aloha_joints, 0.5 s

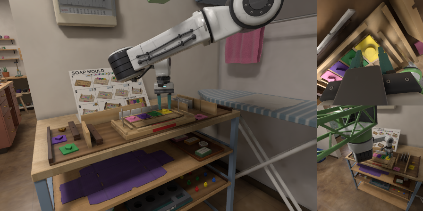R joints -55 70 91 96 -70 -91 -18, 788 22 909, 0 0 -100, -41 -91 0, 39. Torso joints 469. Base. Camera -27 427 1162, 88 -40 -26, -43 -90 -5
[-0.957, 1.217, 1.593, 1.684, -1.213, -1.588, -0.307, 0.41, 0.469, 0.000, 0.000, 0.000]

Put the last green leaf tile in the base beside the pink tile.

[-1.133, 1.277, 1.557, 1.757, -1.280, -1.635, -0.297, 0.41, 0.469, 0.000, 0.000, 0.000]
